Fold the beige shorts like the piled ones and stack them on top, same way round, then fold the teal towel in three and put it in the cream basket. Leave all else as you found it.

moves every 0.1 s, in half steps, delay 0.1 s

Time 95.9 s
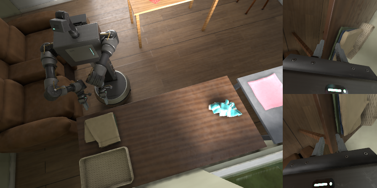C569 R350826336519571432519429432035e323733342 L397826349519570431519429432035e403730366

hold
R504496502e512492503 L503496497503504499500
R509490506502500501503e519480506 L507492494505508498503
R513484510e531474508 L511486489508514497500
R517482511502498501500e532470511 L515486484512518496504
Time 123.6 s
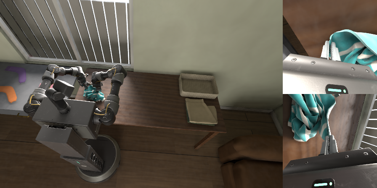C555 R399815490484585551476447581003e463724458 L354850507500600501585500448007e316745472

hold
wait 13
L500500500
hold
hold
hold
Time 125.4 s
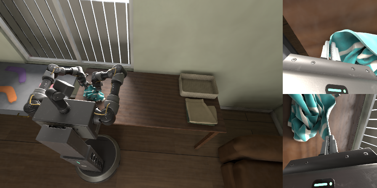C555 R399815490484585551476447581003e463724458 L354850507500600500585500448007e316744472

hold
L500500500
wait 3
L500500500500500500503
hold
L500500500500500500495
L500500500500500500495
L500500500500500500495
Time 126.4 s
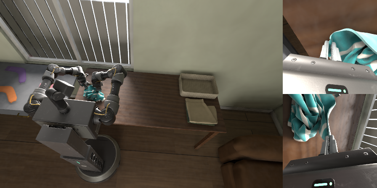C555 R399815490484585551476447581003e463724458 L354850507500600500585500448005e316744472

hold
L500502500
hold
L500500500500500500490
L500500500
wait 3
R502498500498500498500 L500498498500496500500
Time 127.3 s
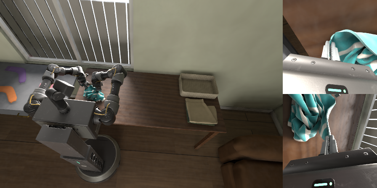C555 R399815490484585551476447581003e463724458 L354850507500600500585500448005e317744472

R504498500496502498500 L500494496500490498500
R504496500496502498500 L500484496500484498500
R506496500494504500500 L498474498498478498500
R508492500492506498500 L498464500498472496500
R510490501492506498500 L498458498498468496500
